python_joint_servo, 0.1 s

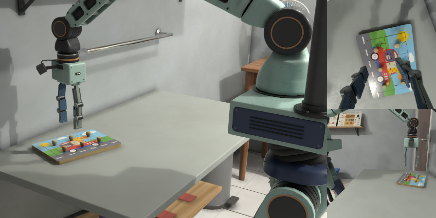R joints -10 60 -3 68 3 52 -71, 652 88 861, 1 -1 -100, 97 -23 1, 67. Torso joints 405. Base. Camera -263 1051 1303, 49 -82 -30, -85 -52 3
arm.servo_j([-0.175, 1.050, -0.058, 1.184, 0.054, 0.901, -1.231])
arm.gripper.move(0.067)
torso.move(0.405)
base.move(0.000, 0.000, 0.000)

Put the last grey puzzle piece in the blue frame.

arm.servo_j([-0.111, 1.000, -0.054, 1.189, 0.045, 0.954, -1.289])
arm.gripper.move(0.096)
